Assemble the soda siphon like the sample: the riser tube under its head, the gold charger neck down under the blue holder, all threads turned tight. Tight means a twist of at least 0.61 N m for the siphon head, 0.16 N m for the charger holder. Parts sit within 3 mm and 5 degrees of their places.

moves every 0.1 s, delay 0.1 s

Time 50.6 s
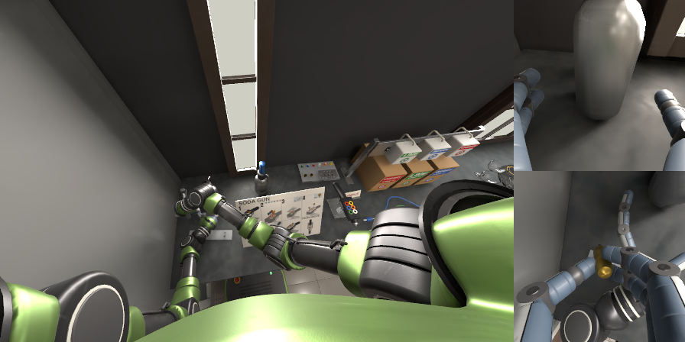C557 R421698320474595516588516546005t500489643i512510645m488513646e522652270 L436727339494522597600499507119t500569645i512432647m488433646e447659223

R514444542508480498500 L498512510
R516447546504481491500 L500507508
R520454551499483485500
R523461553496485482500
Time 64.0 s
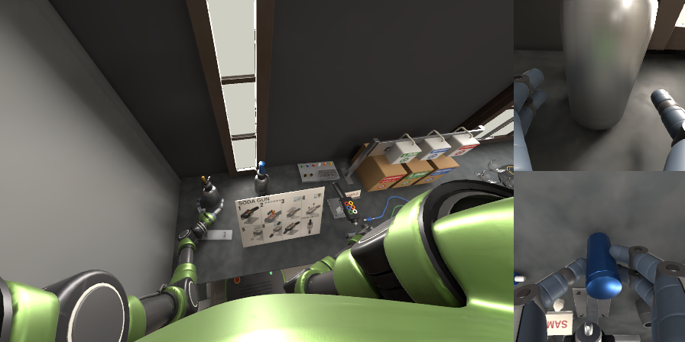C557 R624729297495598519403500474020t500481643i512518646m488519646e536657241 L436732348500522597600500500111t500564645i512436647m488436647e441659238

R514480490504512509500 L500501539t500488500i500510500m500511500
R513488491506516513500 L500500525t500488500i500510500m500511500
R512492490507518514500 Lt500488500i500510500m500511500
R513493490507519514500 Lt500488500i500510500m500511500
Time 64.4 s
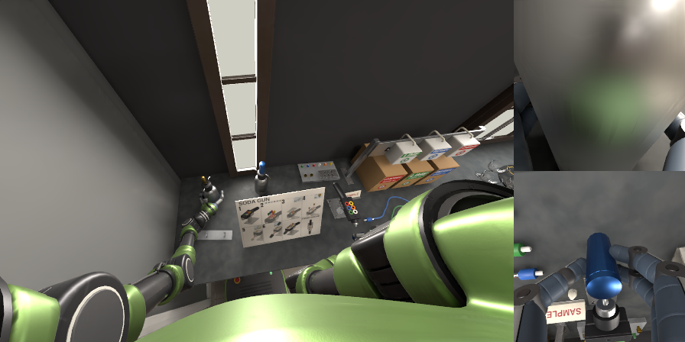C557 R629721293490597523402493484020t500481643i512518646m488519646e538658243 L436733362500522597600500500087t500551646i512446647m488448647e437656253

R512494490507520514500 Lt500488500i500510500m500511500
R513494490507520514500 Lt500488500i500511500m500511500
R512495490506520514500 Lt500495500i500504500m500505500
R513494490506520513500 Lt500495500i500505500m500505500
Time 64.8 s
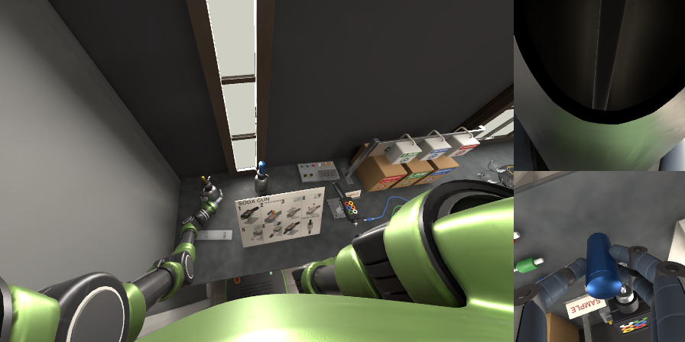C557 R632719291481592535403478504020t500481643i512518646m488519646e543659247 L436733363500523597600500500061t500537646i512458647m488460647e436656254

R513495489506520513500 L500498499t500501500i500505500m500505500
R515495488507520513500
R516495487506520513500 Li500500499m500505500
R517495487506520513500 Lm500506500
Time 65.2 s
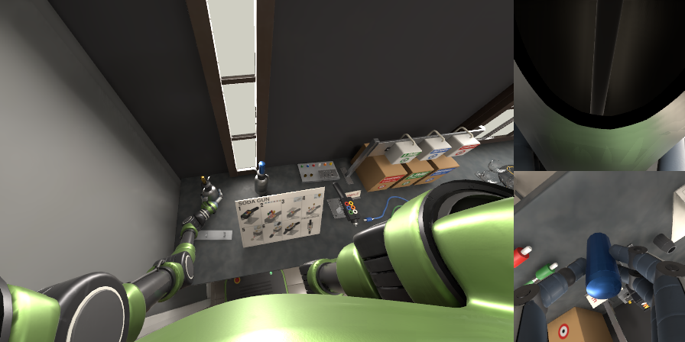C557 R637718288477586546410463524020t500481643i512518646m488519646e549659249 L436733363500523597600500500053t500535646i512464647m488466647e436656253

R517496487506520513500
R518496486506521513500 L500501500t500494499i500506500m500504499
R518496486506521512500 L500503500t500481496i500515498m500511497
R519495486506521512500 L499503499t500471491i500523495m500519494
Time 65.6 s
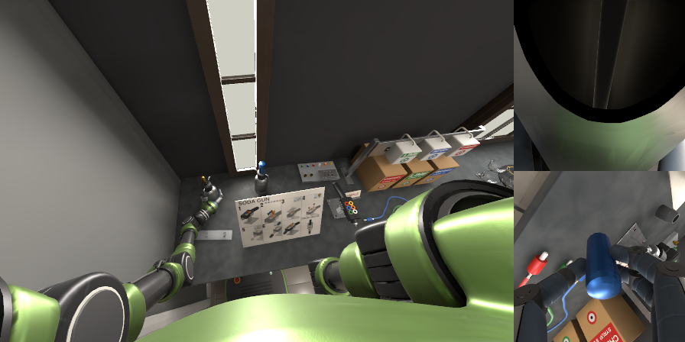C557 R642716284476578558424448540020t500481643i512518646m488519646e556659250 L436733363501523597600500499052t500536646i512463646m488470647e436656254

R518495486505521512500 Lt500472490i500521495m500522494
R516495487505521512500 Li500514497m500521494
R515494489505521512500 Li500510499
R511493493505521512500
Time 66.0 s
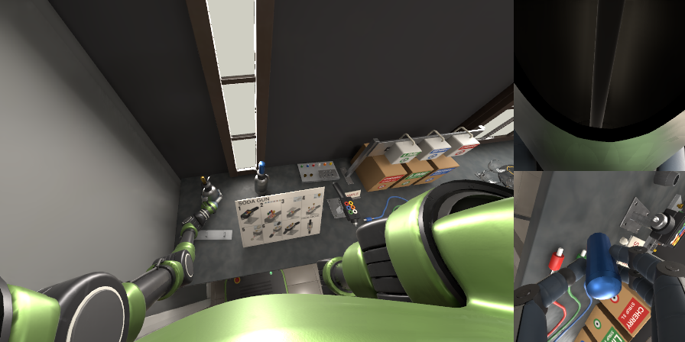C557 R648715281481571568444436552020t500481643i512518646m488519646e562659250 L436733363501522597600500499037t500529643i512475643m488473645e435656255

R508491496505520512500
R503490500505520513500
R500489502505521513500
R496487506505521513500
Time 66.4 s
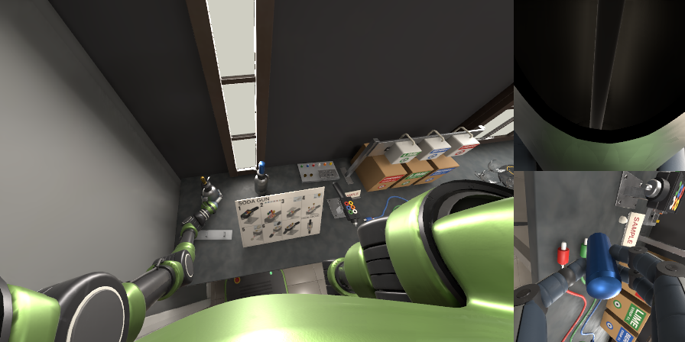C557 R652712279489565575466426558020t500481643i512518646m488519646e566658250 L436733363501522597600500499037t500529643i512475644m488474645e435656255

R493486509504521513500i500477490
R488483513504520513500
R483482518504520513500
R477479523504520514500
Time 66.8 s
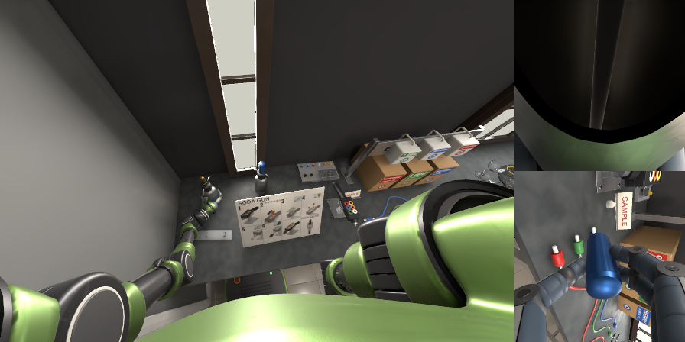C557 R650708282499560580492420560020t500481643i512518646m488519646e563659250 L436733363501522597600500499037t500529643i512475644m488474645e435656255

R473478527504520514500
R468476531503520514500
R463475535503520515500
R458472540503520515500
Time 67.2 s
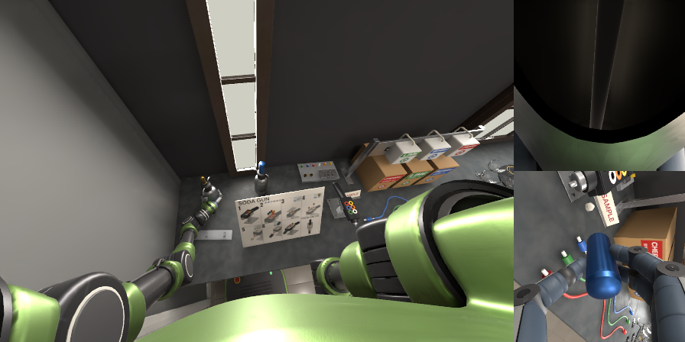C557 R643701290508557582518419555020t500481643i512518646m488519646e555659250 L436733363501522597600500499037t500529643i512475644m488474645e435656255

R454470544503519515500
R451470546502517514500
R452472544502514513500
R465480531501509509500
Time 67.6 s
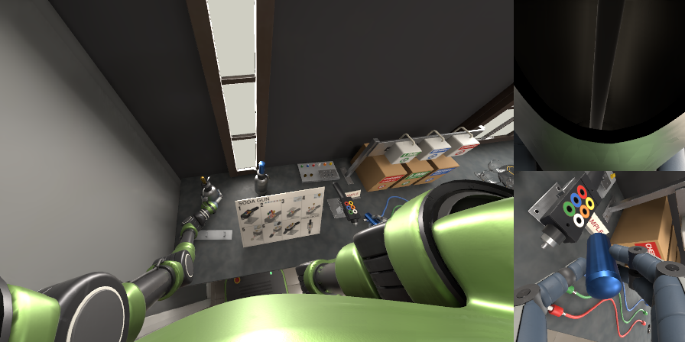C557 R629692304517557580543422546020t500481643i512518646m488519646e544659248 L436733363501522597600500499037t500529643i512475644m488474645e436656255

R481489517
R494496505501502502500
R499499501 L501502499
R500499500501500500500
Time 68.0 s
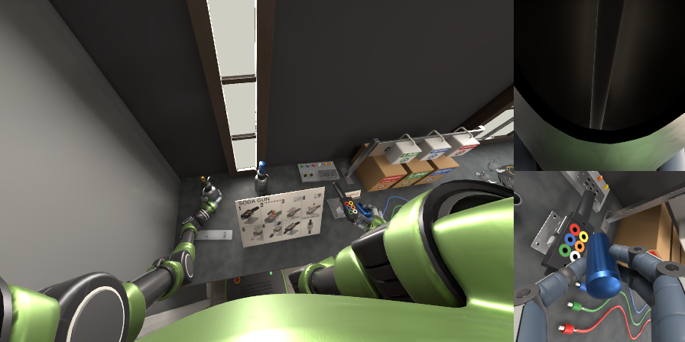C557 R621687313519558579552426542020t500481643i512518646m488519646e540658245 L436733363501522597600500499037t500529643i512475644m488474645e436656255

Rt500523490i500476489m500479491
R491495508501502502500
R476487522501506505500
R461479536500509508500
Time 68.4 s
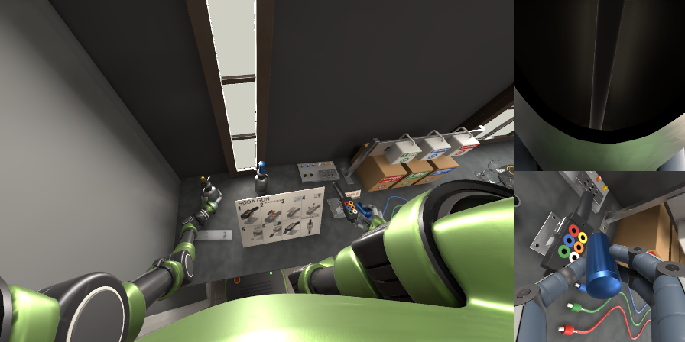C557 R620686313520558579553426541020t500481643i512518646m488518646e540658245 L436733363501522597600500499037t500529643i512475644m488474645e436656255

R452474544500510510500
R449472546500510510500
R448472547501509510500
R447473547501509510500
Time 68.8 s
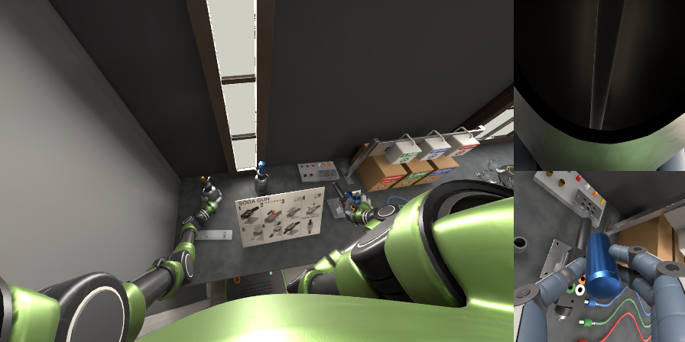C557 R607679326523560577564431535020t500481644i512518646m488518646e539658240 L436733363501522597600500499037t500529643i512475644m488474645e436656255

R447473547500508510500
R447474546500508511500
R446473545500507511500
R445474544500507511500
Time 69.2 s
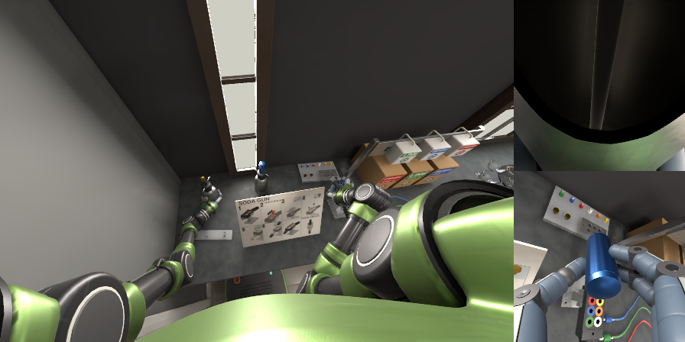C557 R590671341524563574574439528020t500481644i512518646m488518646e545658239 L436733363501522597600500499037t500529643i512475644m488474645e436656255

R444474544499507511500
R443475543499507511500
R441475541498507512500
R440476539498506512500
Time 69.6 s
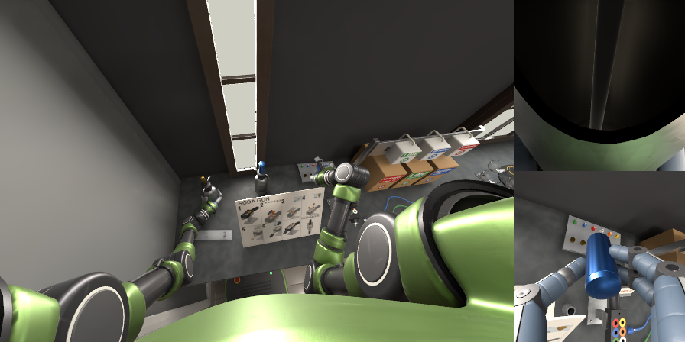C557 R572663356523566571583448522020t500481644i512518646m488518646e552659248 L436733363501522597600500499037t500529643i512475644m488474645e436656255

R439477538497506512500
R438478536497506512500
R436479533496505513500
R435480529495505513500
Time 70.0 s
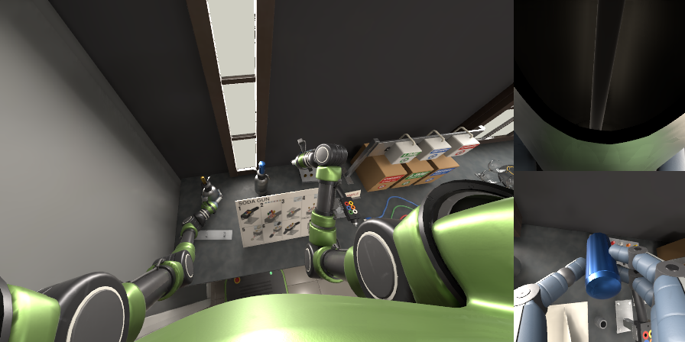C557 R553656369519571568590460516020t500481644i512518646m488518646e553658263 L436733363501522597600500499037t500529643i512475644m488474645e436656255

R433481526495504514500
R432483522494503513500
R430485518493502513500
R429487513492501513500
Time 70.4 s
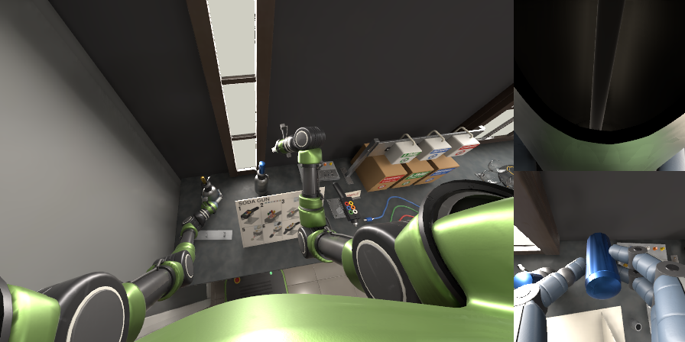C557 R531650378512577562596475513020t500481644i512518646m488518646e549655278 L436733363501522597600500499037t500529643i512475644m488474645e436656255

R429490508491501513500
R428493502490500512500
R428497495488499511500
R429500488487497510500
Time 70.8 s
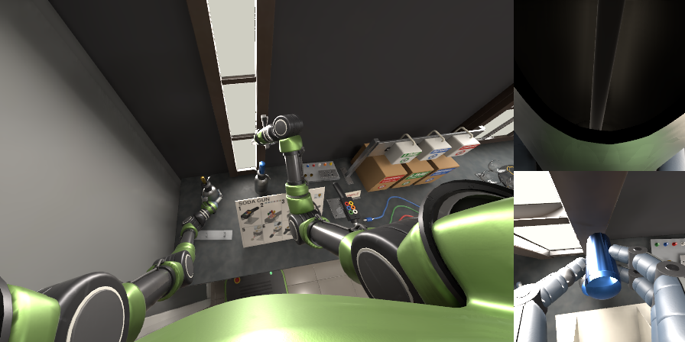C557 R508647382501584554599490513020t500481644i512518646m488518646e542651288 L436733363501522597600500499037t500529643i512475644m488474645e436656254

R431504482486496509500
R432506476486494508500
R434509472485493506500
R435510470483492503500
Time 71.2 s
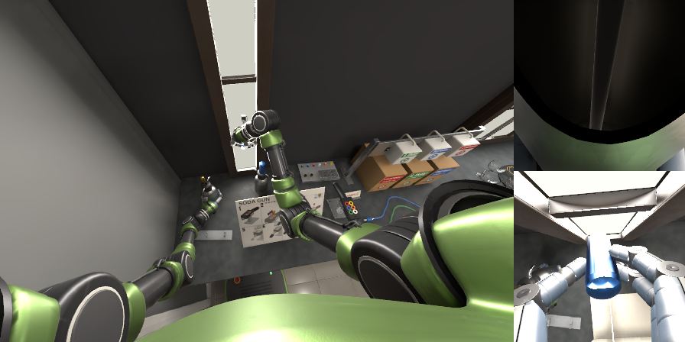C557 R484648377491591541598502517020t500481644i512518646m488518646e535647292 L436733363501522597600500499037t500529643i512475644m488474645e436656254

R436511470482491500500
R439511472481490497500
R443512473480489495500
R449511476481488492500
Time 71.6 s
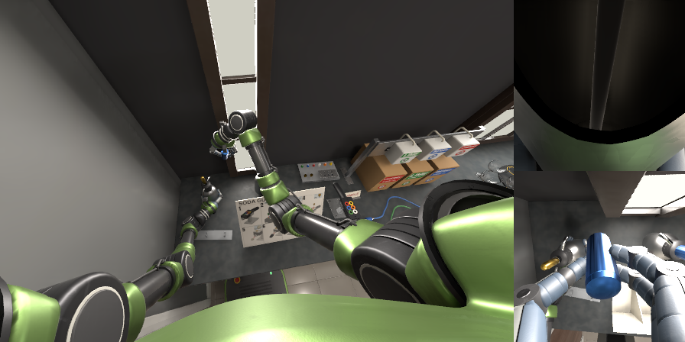C557 R463652367487597521596508525020t500481644i512518646m488518646e525642296 L436733363501522597600500499037t500529643i512475644m488474645e436656255

R455510479482488489500
R461510482484488486500
R463510484485488485500
R467512484488490486500
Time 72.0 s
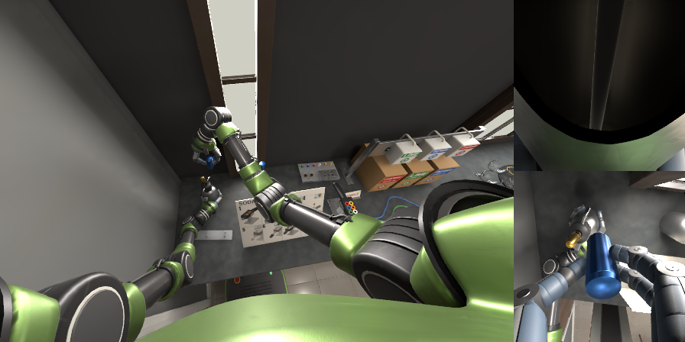C557 R447656360497600499593504537020t500481644i512518646m488518646e513632303 L436733363500522597600500500037t500529643i512475644m488474645e436656254

R470514485492493490500
R479513488496496494500
R488508492t500522491
R496503496
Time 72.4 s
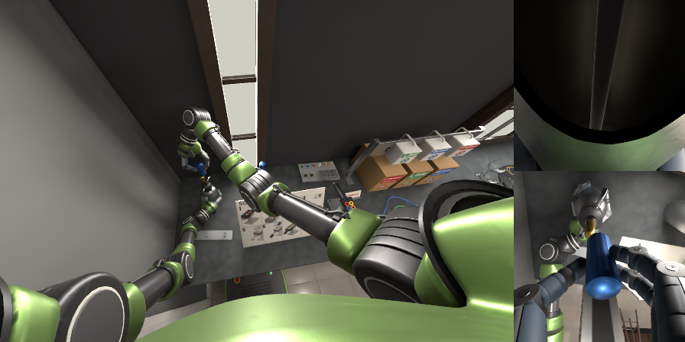C557 R437660355511599487589496545020t500481644i512518646m488518646e503621306 L436733363500522597600500500037t500529643i512475644m488474645e437656254

hold
hold
hold
hold
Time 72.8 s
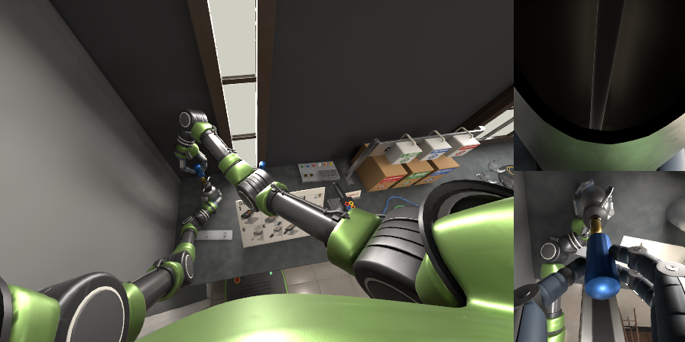C557 R435661354511599487589496546020t500480644i512518646m488518645e502620306 L436733363501522597600500499037t500529643i512475644m488474645e437656254

hold
R502500500
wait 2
R501508500500500501500
R500516500500500502500
R501526500
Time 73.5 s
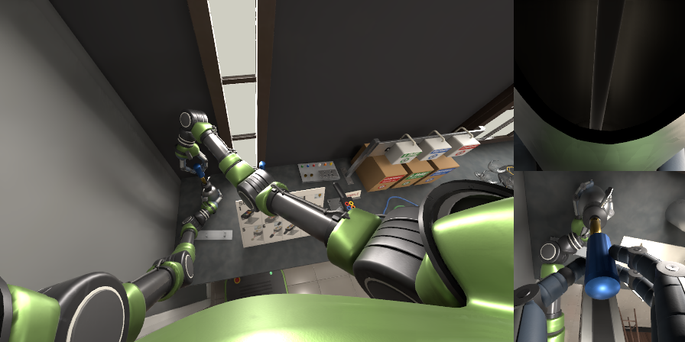C557 R436662354511599487589496546020t500480644i512518646m488518645e502621306 L436733363501522597600500499037t500529643i512475644m488474645e437656254

R501531500
R501534500
R501533499
R501528499
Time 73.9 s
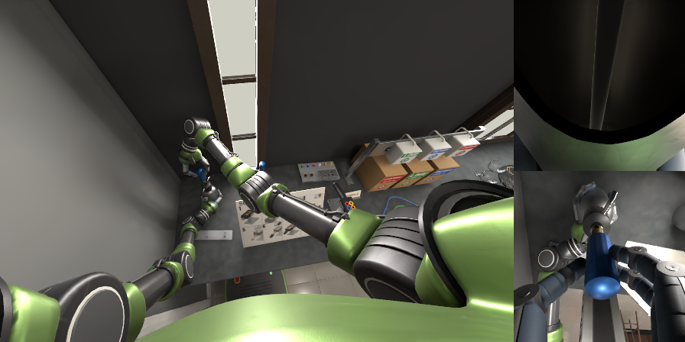C557 R435671354510599487589497546020t500480644i512518646m488518645e503622305 L436733363501522597600500499037t500529643i512475644m488474645e437656254

R501521499
R501516499
R502512499
R502509499
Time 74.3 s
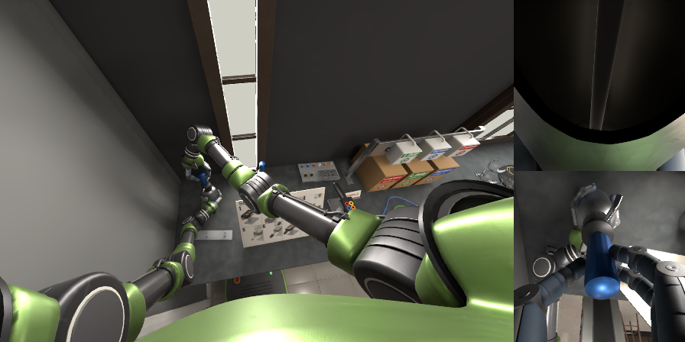C557 R435679354510599487589497546020t500480644i512518646m488518645e503622305 L436733363501522597600500499037t500529643i512475644m488474645e437656254

hold
hold
hold
R502502500500508500500t500520493i500479491m500482493
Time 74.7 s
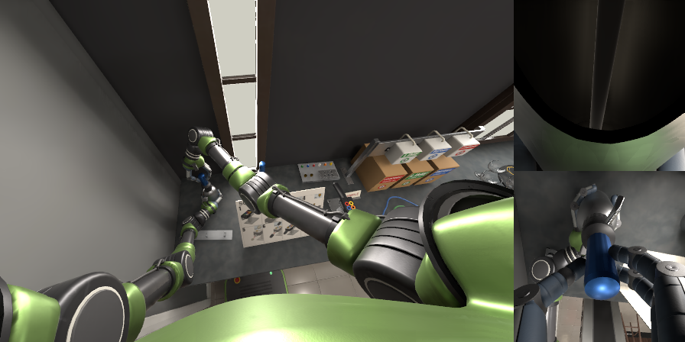C557 R435681354510599487589497546020t500480644i512517646m488518645e503623305 L436733363501522597600500499037t500529643i512475644m488474645e437656255

R502501500500516500500t500518494i500481492m500484494
R502501500500522500500t500516495i500482493m500485495
R502502500500524500500t500515495i500484493m500486495
R502502500500525500500t500514496m500487496
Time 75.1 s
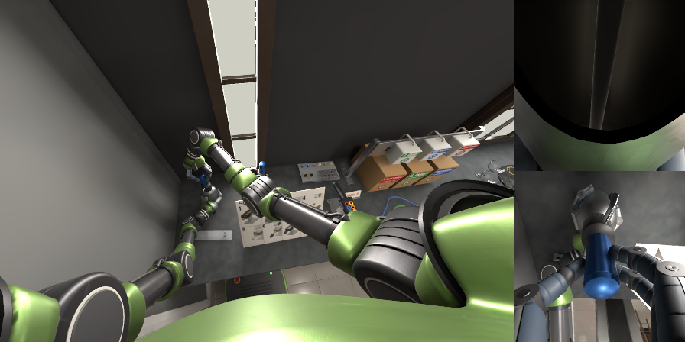C557 R435681355507599486595497531021t500480644i512517646m488518645e505625304 L436733363501522597600500499037t500529643i512475644m488474645e436656255

R502502500500525500500t500513496i500485494m500488496
R502501500500525500500i500486494
R502502499500524500500t500510497i500490496m500491497
R502501499500518500500t500503499i500496499m500497499
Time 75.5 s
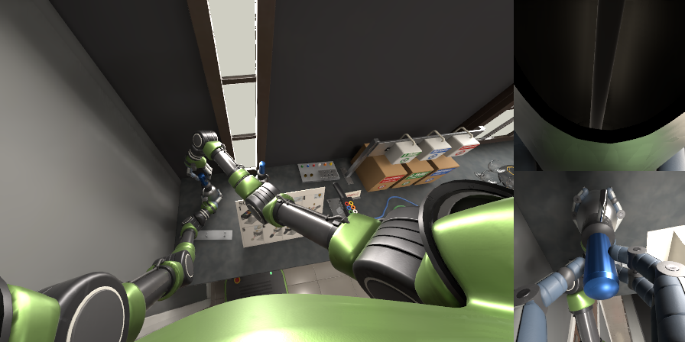C557 R435681355503599484600498504021t500479645i512517646m488518646e508631300 L436733363501522597600500499037t500529643i512475644m488474645e436656255

R502500499t500499500i500501500m500501500
Rt500498500i500502500m500502500
R501500499500500500500t500497500i500503500m500503500
R501500499501493500500t500496500i500504500m500504500
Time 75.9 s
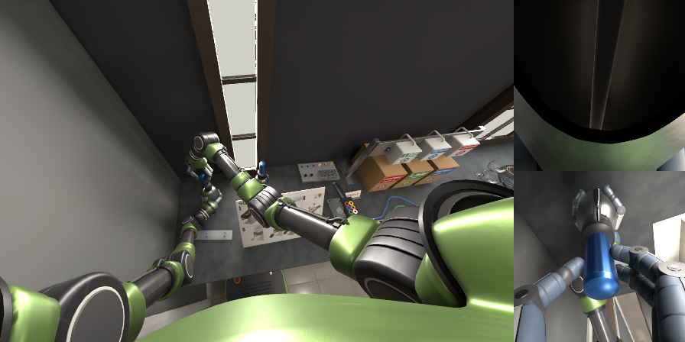C557 R435681355501599484600498492025t500477645i512519646m488520646e510633298 L436733363501522597600500499037t500529643i512475644m488474645e436656255

R501499499501486501500t500490500i500511500m500510500 Li500509500m500520494
R501499499502480502500t500493501i500510501m500509501
R501499499502478502500m500507501
R501499499503477503500 Li500511499
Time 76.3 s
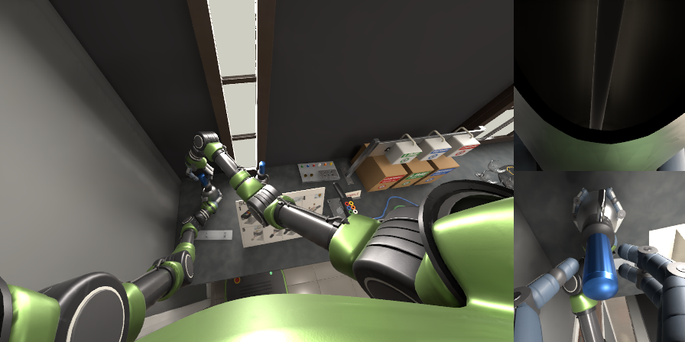C557 R436681354502599486600499507042t500469645i512528646m488528646e509632299 L436733363501522597600500499038t500529643i512473644m488474644e437656254

R501499499503477503500m500502500
R501500499503477502500
R501500498502477502500
R501499499502477502500
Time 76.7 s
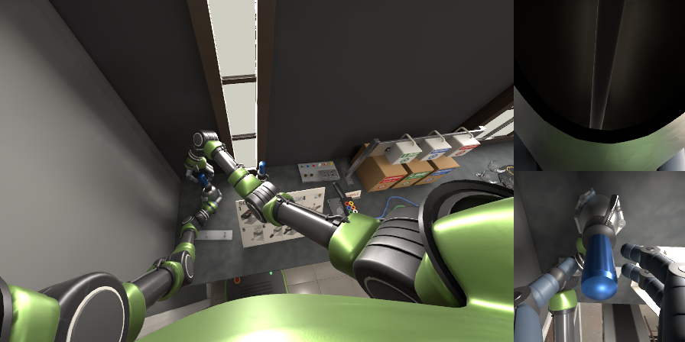C557 R436681354503599490595500532045t500468646i512530647m488531647e508630301 L436733363501522598600500499038t500529643i512473645m488474644e437656254

R501499498502477502500
R501499499502478502500
R501499499503478502500
R502500499503478502500
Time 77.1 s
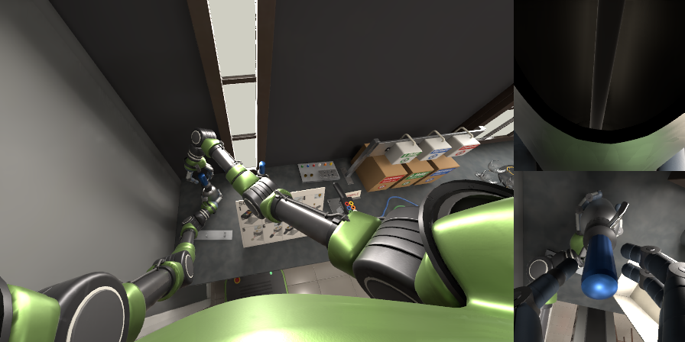C557 R435681354503600493583501555045t500468646i512530647m488531646e506627303 L436733363501522598600500499038t500529643i512473645m488474644e437656254

R502500498503477502500
R502499498502477502500
R501499498502477502500
R501500499502477502500
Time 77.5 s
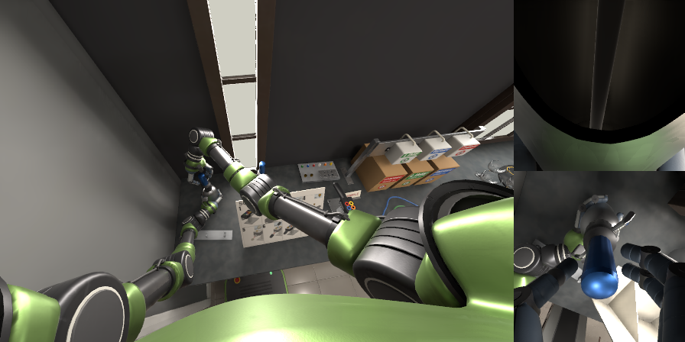C557 R436681354502600497566501575045t500468646i512530647m488531646e504624304 L436733363501522598600500499038t500529643i512473645m488474644e437656254

R501500499502478502500
R502500499502485502500
R502499499501492501500
hold
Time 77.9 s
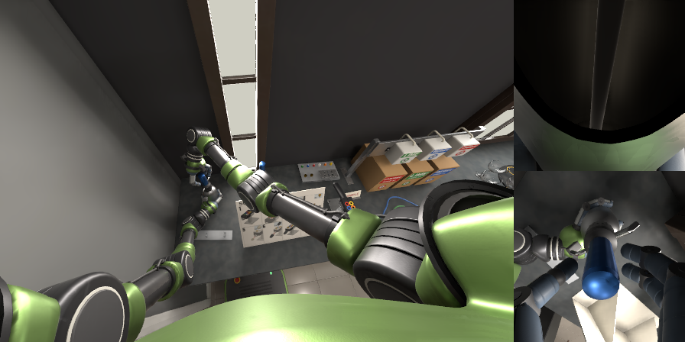C557 R436682354500600500548500588045t500468646i512530647m488531646e502621306 L436733363501522598600500499038t500529643i512473645m488474644e437656254

Rt500505500i500496500m500496500
Rt500512500i500488500m500488500
hold
Rt500504499i500496499m500497499
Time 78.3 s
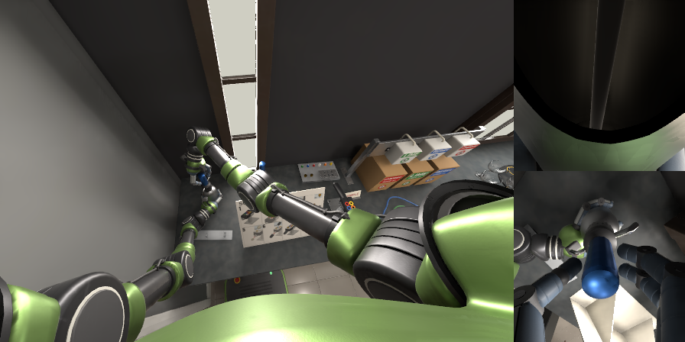C557 R436681354500600500547500588032t500475646i512524647m488525647e502621306 L436733363501522598600500499038t500529643i512473645m488474644e437656254

Rt500513495i500490497m500490497
Rt500514494i500490496m500491497
R501499499500504500500t500511497i500492498m500493499
R501499500500523500500t500512496i500489497m500493498 Li500512498m500519495
R501499500500545500500t500513496m500492498
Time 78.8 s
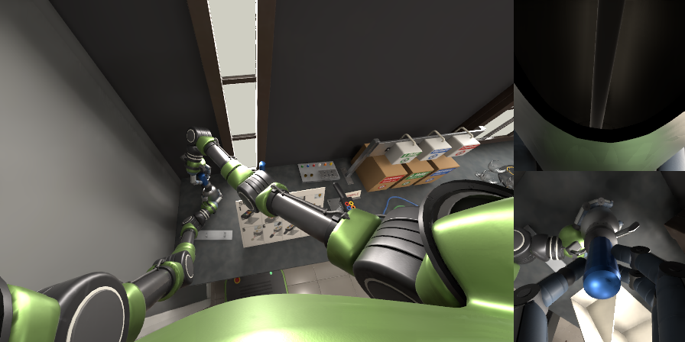C557 R436681354500600500549500587022t500481644i512520646m488519646e502621305 L436733363500522597600500499038t500529643i512473645m488474644e437656254

R502499500500563500500i500488496m500491497
R502499499500570501500
R501499499500573501500t500514495i500488496m500490497
R501499499501573501500t500511496i500490497m500492498
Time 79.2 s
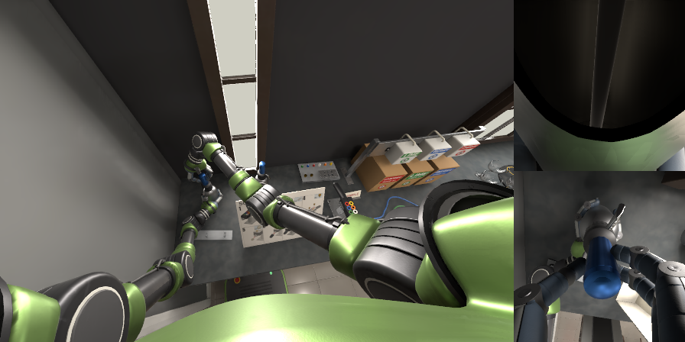C557 R436681354501600500592499538021t500481645i512520646m488519645e508632299 L436733363500522597600500499037t500529643i512474644m488474644e437656254

R501499500501574501500t500504499i500497499m500498499
R501499500501570501500t500499500i500501500m500501500
R500499500501551501500t500498500i500503500m500503500
Rt500498500i500504500m500504500
